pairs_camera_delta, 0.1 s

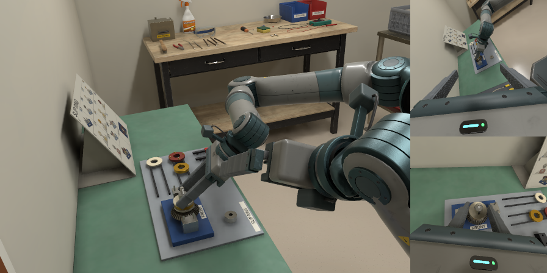R -59 158 981, -65 66 37, 2 -47 88, 55. L 97 66 578, -29 17 94, 94 23 25, 128. Base. Camera 685, -8 -88 -47

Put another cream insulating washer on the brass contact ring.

R: position x=+0 y=+1 z=+1 rotation rx=+0.5 ry=-0.1 rz=+0.1 grip=+15 | L: position x=+0 y=+0 z=+0 | base forward=+0 left=+0 turn_left=+0.0
